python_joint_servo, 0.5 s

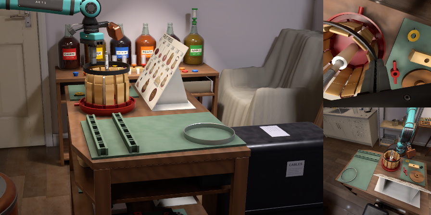R joints 9 -1 98 -2 82 -29, 644 -98 190, 2 -3 -100, -35 94 -3, 2. Camera 155 -1996 594, 37 88 -30, 92 -39 1
arm.servo_j([0.157, -0.018, 1.706, -0.028, 1.430, -0.507])
arm.gripper.move(0.002)

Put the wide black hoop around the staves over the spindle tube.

arm.servo_j([0.150, -0.020, 1.725, -0.043, 1.405, -0.497])
arm.gripper.move(0.000)
